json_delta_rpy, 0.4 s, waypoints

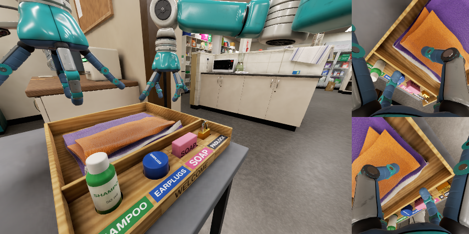R 512 -230 124, -1 1 -100, -96 -26 1, 50, tips 0 -32 123, 95 0 110, 0 32 123, -92 0 112. L 450 -3 162, 1 1 -100, 96 27 1, 50, tips 0 32 123, 97 0 108, 0 -32 123, -92 0 112. Base. Camera 157 -48 208, 80 -48 -37, -52 -86 0

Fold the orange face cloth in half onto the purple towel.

{"right": {"position": {"x": 0.1, "y": -0.1, "z": -0.3}, "thumb": {"thumb_x": 0.0, "thumb_y": 0.2, "thumb_z": 0.0}, "index": {"index_x": 2.5, "index_y": 0.0, "index_z": -2.5}, "middle": {"middle_x": 0.0, "middle_y": -0.2, "middle_z": 0.1}, "ring": {"ring_x": -1.3, "ring_y": 0.0, "ring_z": -1.4}}, "left": {"position": {"x": 1.0, "y": 0.0, "z": 11.5}, "rotation": {"roll": 0.1, "pitch": 0.1, "yaw": 0.0}, "thumb": {"thumb_x": 0.0, "thumb_y": -0.2, "thumb_z": 0.0}, "index": {"index_x": 0.0, "index_y": 0.0, "index_z": 0.1}, "middle": {"middle_x": 0.0, "middle_y": 0.4, "middle_z": -0.1}, "ring": {"ring_x": -2.9, "ring_y": 0.0, "ring_z": -2.8}}}
